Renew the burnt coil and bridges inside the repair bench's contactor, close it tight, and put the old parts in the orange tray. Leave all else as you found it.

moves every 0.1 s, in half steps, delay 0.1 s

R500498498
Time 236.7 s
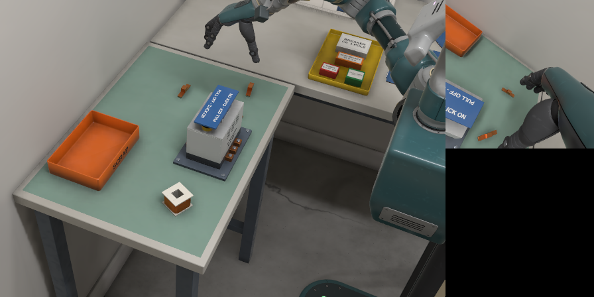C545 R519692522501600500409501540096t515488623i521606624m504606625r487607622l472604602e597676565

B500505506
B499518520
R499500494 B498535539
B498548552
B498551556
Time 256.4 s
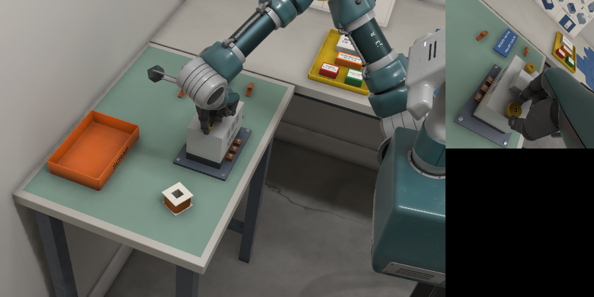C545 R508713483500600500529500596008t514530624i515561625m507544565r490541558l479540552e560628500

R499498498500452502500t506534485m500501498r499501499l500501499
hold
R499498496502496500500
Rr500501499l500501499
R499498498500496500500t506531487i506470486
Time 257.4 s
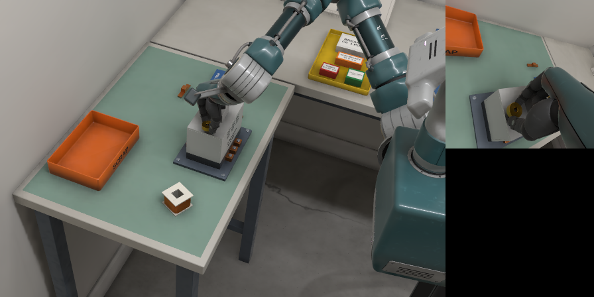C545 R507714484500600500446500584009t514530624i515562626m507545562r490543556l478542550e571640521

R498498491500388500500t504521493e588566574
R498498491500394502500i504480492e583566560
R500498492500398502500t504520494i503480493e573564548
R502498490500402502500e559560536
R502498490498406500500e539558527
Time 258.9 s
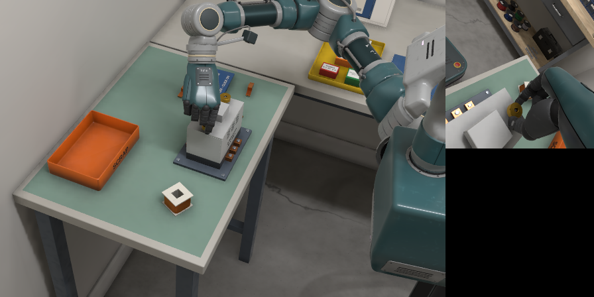C545 R506713482499600500520500402009t514529625i515563626m507545562r490543556l478542550e575674538

R509498498501386496500e418486448
R508498500501390496500e426490448
R508498500503396497500e441480452
R506498499502398499500e457434447
R506498501502396499500e471400440
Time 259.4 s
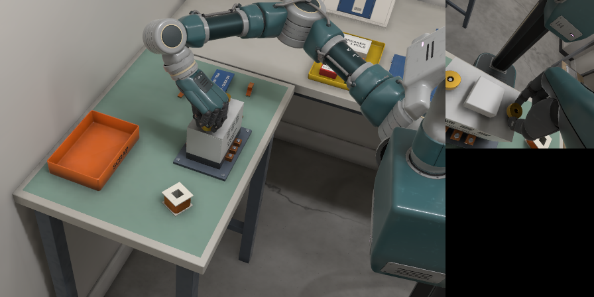C545 R507713482499600500592501462010t514528625i515562626m507545562r490543556l478542550e556671526

R505498503502408499500e483412447
R505498503503446497500
hold
hold
Ri503483493
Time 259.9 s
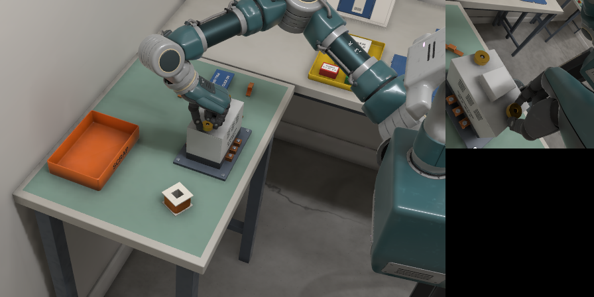C545 R507713482500600500599500513010t515528625i515561625m507545562r490543556l478542550e552655516

R502500499500500500500
hold
hold
hold
R502498500502526499500t503515496i502488496
R501498502502552499500t501504499i501496499
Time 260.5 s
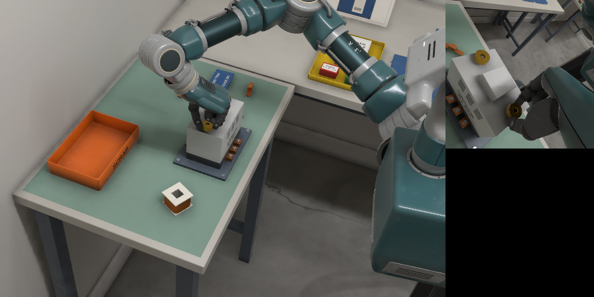C545 R507713482499600499599501514010t515528625i515561625m507545562r490543556l478542550e551656516

R503498503500582500500t500499500i500501500e523504524
R504496499500606500500t502499500i500501500
R502492499498618500500t502499500i500501500e553502545
R501490496498620500500t501498500i500502500e564514554
R499490494498620500500t501496500i500506500m500500502r500499502l500499501e576532563
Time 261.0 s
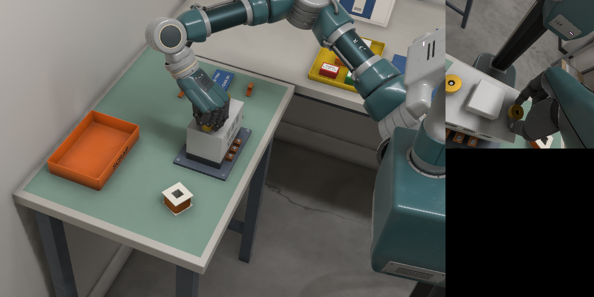C545 R507713483500600501582501443013t514526625i515564625m507545562r490543556l478542550e559657524

R499492494498620500500t501497500i500506500m500499506r500499504l500499503e583534560
R501496496498620500500t500499500i499504500m500499509r500498507l501498506e593520552
R501496496498618501500i500501500m500499507l501499504
R501496496498614501500m500500502r500500503e589504531
R501498496498610501500t501500500m500500502r500500502l500500502
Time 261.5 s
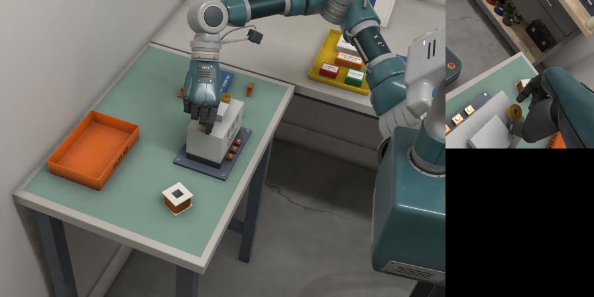C545 R507712483500600501489501401017t514524625i515570625m507543571r490540562l478540556e581662537

R501498496498600501500m500500502r500500502e565488511
R501498496498592501500r500500502
R499498498500586500500m500500502r500500502l500500502
R499500498500582500500
R500498498500580500500e500496498
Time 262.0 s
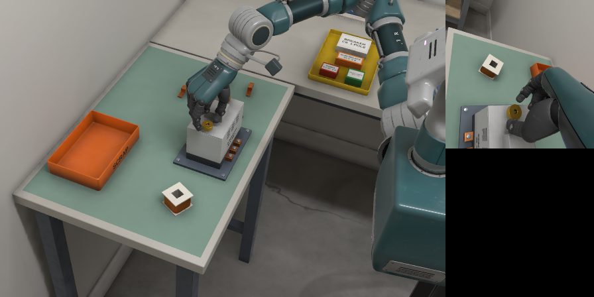C545 R507711483500600500416500446017t515524625i515570625m507543573r490541565l478540558e596658539

R500498498500580502500l501499501e483516502
R500498500500588502500e463520502
R500498500500594500500e440510492
R500498498498602500500
R500500498498612500500
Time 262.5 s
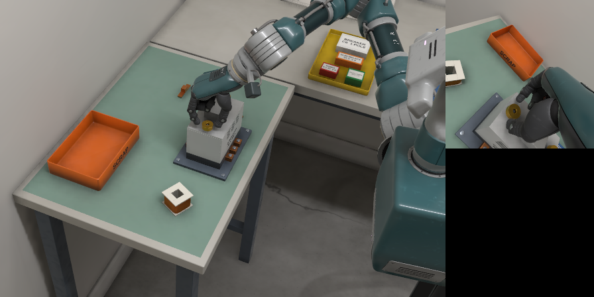C545 R507711483500600500402500519017t515524625i515570625m507543574r490541566l479539560e589659538

R500498498500618500500e408440436
R502498499500618498500e411438424
R504498501500618498500
R504500499500618498500e427462426
R504504499500618498500e439462424
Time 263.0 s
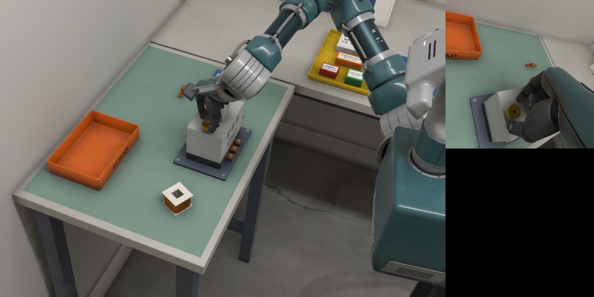C545 R507711483499600499467501594017t515524625i515570625m507543574r490541566l479539560e567646523

R505504497500618498500e454460426
R504504499500606498500i499501500e464478444
R504504499500586498500e475484459
R504506499499572498500i499504501e487466448
R504506499498562500500i499505501e497442423
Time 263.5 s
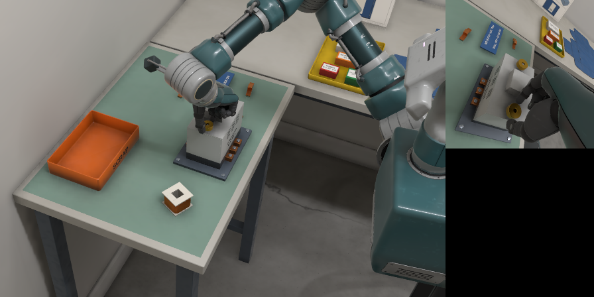C545 R507712483500600501559500581015t515524625i515566625m507543574r490541566l479539560e555638507

R502504499500538502500i499506501e501458443
Ri499506501
Ri499505500
hold
Rt500505500i500498500
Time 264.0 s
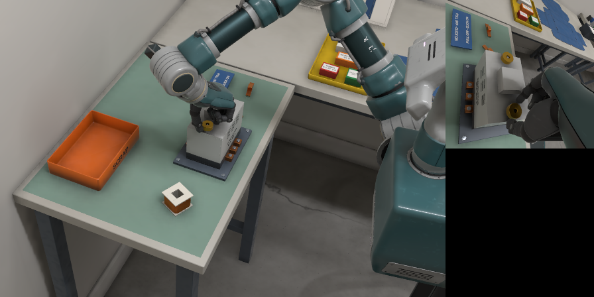C545 R507713483500600501580500560016t515524625i515568625m507543574r490541566l479539560e555630496

Rt500506500i501492501
Rt500506499i501491500
Rt500501500
Rt501507498i501495498
Rt502515496i502489496m500500498r500500498l500501498
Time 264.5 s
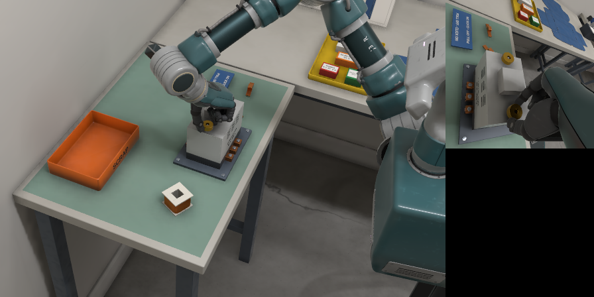C545 R507713483500600500580500560012t515526625i515562626m507543574r490541566l479539560e555630496

Rt502522494i503483494m500500497r500500497l501500497
Rt502522494i503482494m500500497l501500497
R502498499500490500500t502521494m500500497r500500497l501500497
R502498499500450500500m500500497r500500497
R502498500500410500500i503482493m500500497l500500498
R500498498502390500500m500500497r500500497l500500498e534498541
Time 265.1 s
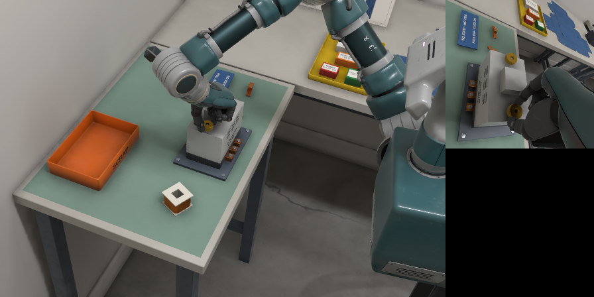C545 R507713483500600500570500572009t515528625i516562626m507543570r490540561l479539555e556629497

R500498498502388500500e538520568
R499498498500388500500m500500497r500501497l500501498e543538588
R499498498500388500500e550550596
R499498496501388502500m500500497l500501498e559566602
R499498496501388502500m500501498r499501499l500501499
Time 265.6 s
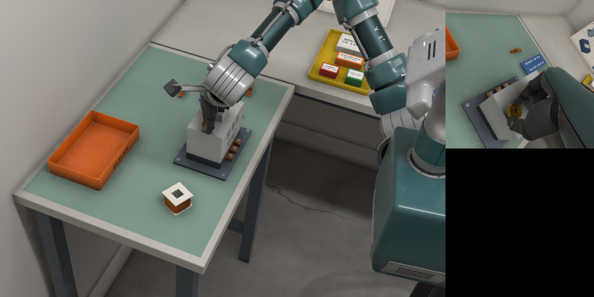C545 R507713483501600499476501597009t515529625i517562626m507543565r490541558l479540552e567635515

R499498496501386502500
R499498494502388500500
R501498494502392500500t503519494i502481493m500501499r500501499l500501499e584570562
R501498494500396500500
R501498494500400500500
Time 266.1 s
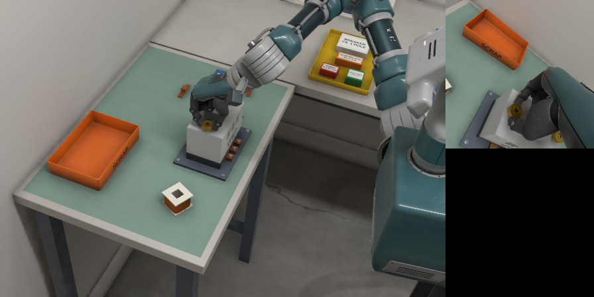C545 R507713483501600500405501531009t514529624i516563626m507545563r490542557l478541551e587653535

R501498494500406500500
R503498495500410502500
R503498495500410502500e501554515
R503498495500410500500e481560512
R503500495502406499500e462556506
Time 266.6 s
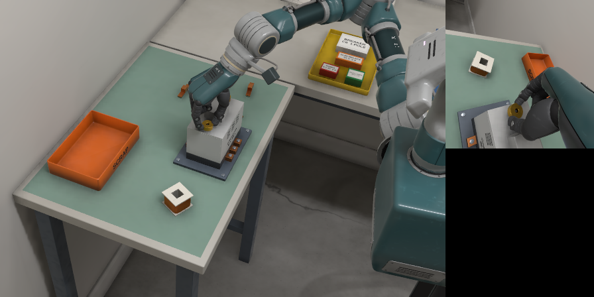C545 R507713483500600500414500449010t515529624i516562626m507545562r490542556l478542551e595667542

R503500495502398499500
R505500495500390500500
R505498495500386500500
R505500495500386498500
R505500497502384499500e407498458
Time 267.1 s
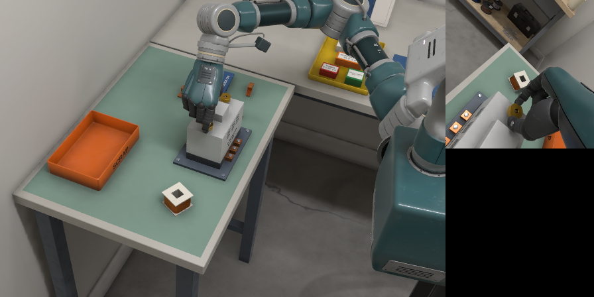C545 R507713482499600500489500401010t515529625i516562625m507545562r490542556l478542551e580675539

R507498497502384499500e411486451
R507498497502386499500
R504498499504388499500e428486448
R504500499504392499500e440462447
R504498499504392499500e456420441
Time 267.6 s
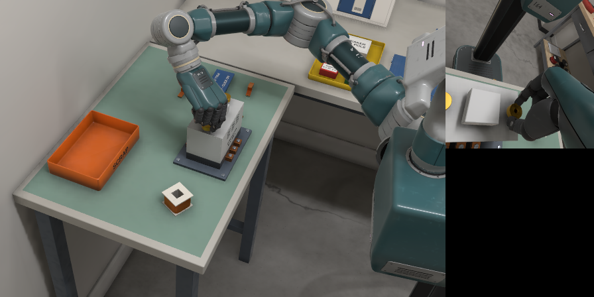C545 R507713482499600499579500439010t516528625i516562625m507545562r490542556l478542551e558673528

R504498501504390499500e472396436
R504498501504412499500e483416447
R504498501504454499500
hold
R501498502
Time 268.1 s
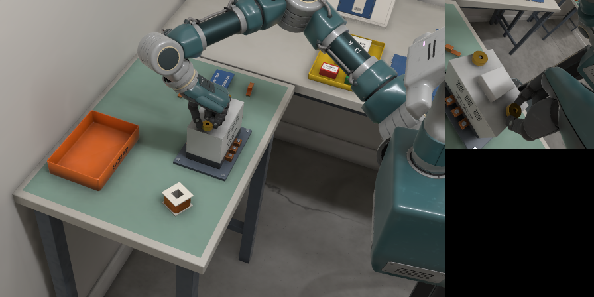C545 R507713482500600499599500512010t518528625i516561625m507545562r490542556l478542551e551655516

Rt498520494r500501500
hold
R502498499502512500500t500510497i501491497
R502498499502534500500t502500500i500499500r500499500e507500506
R502498499500564500500t502499500i500501500
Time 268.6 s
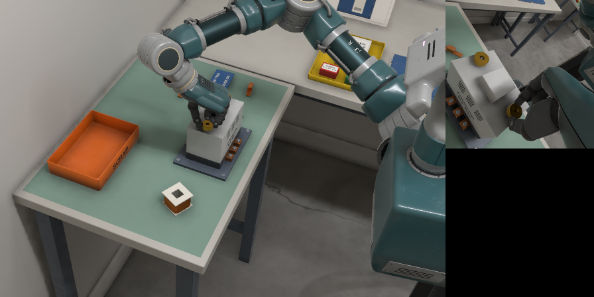C545 R507713483500600500600500510010t516528625i516562625m507545562r490543556l478542551e551655516

R503496497500594502500t502499500i500502500e530502530
R503496497500610502500t501499500i500502500
R503492497500616500500t501498500i500502500
R501492496498618500500t500496500i500506500m500499504r500499504l500499503e570532563
R500492498498620501500t499497500m500498507e581538566
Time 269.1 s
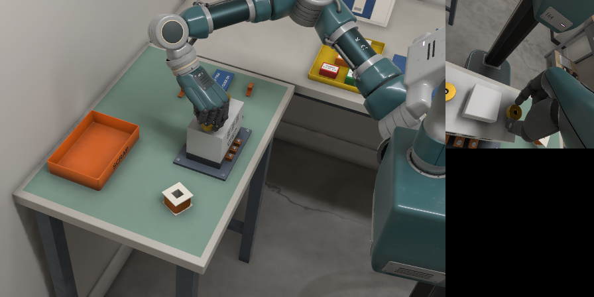C545 R507712482500600501575500434016t517524625i516565626m507545562r490542556l478542551e561656524

R500494498500620502500t498500500m499499508r500497504l501498506e591524558
R501496496500618502500i499501500m499500506r500499505l501499503
R499498496498616501500m500500505l501498503e593502534
R499500498498612501500m500500502r500501503l501499503
R501498496500604502500m500500502r500500502e575490515
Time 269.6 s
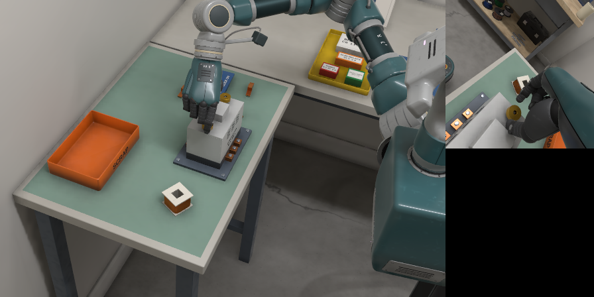C545 R507711482501600500478501402018t515523625i515570626m506543572r490540563l479539556e584661537

R501498496500594502500r500500502l500500502
R501498496500588502500e542472497
R500500498500584502500e528478496
R500498498500580502500e509494498
R500498498500578500500e491512504
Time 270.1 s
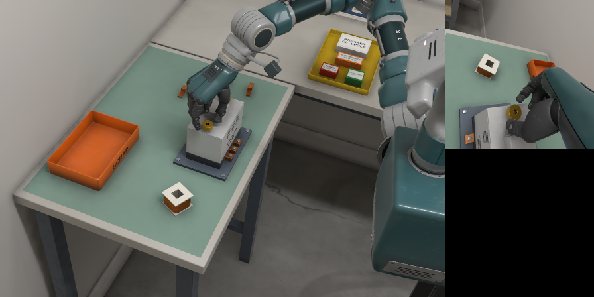C545 R507711482500600500412500452018t515524625i515570626m506543574r490540566l479539559e597655538

R500498500500584500500e471516502
R500498500500592500500e452512495
R500498498500598502500
R500498498500608500500
R500498498500614500500
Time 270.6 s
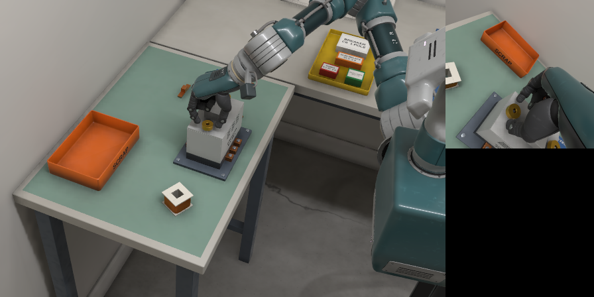C545 R507711483500600500404500528018t515524625i515570626m506543574r490540566l479539559e588656537

R502500499500618500500
R502500500500618500500e415444423
R504498501500618498500
R504498499500620498500e430474430
R505504497499620498500e443480436
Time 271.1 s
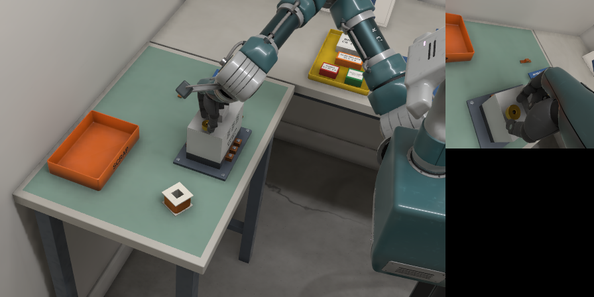C545 R507711483499600500477500597018t515524625i515570626m506543574r490540566l479539559e566642520

R505506497499614498500e456480441
R504504499500594498500e469486456
R504504499500576500500i500503500e481480459
R505506497500568500500e493450433
R505504497500550500500i500505500e498446428
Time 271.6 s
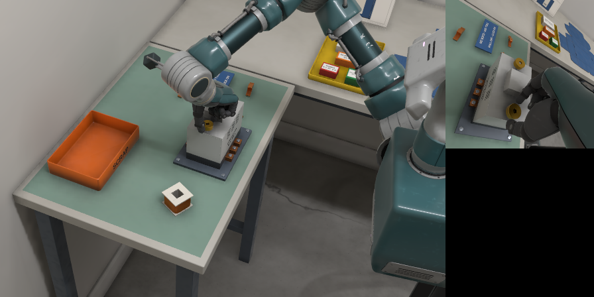C545 R507712483500600500564500577016t515524625i515567625m506543574r490540566l479539559e555637506

R502502499500524502500i499506501
R502500500498506501500
R501500502
Rt500503499
Rt500507499i500495500
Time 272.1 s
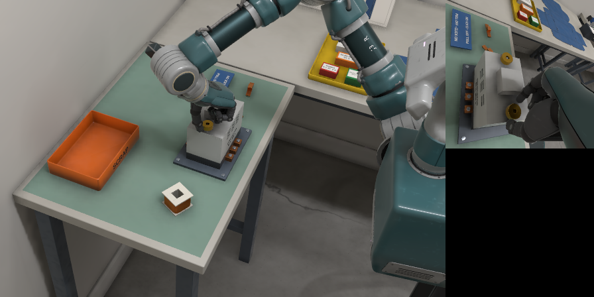C545 R508712483500600500580500560018t515523625i515569625m506543574r490540566l479539559e555630497

Ri501489500
Rt500501500i501497500
Rt501506498i501498498m500500499r500500499l500500499
Rt501513497i501493497m500500497r500500497l501501498
Rt502519495i502487495l501500497
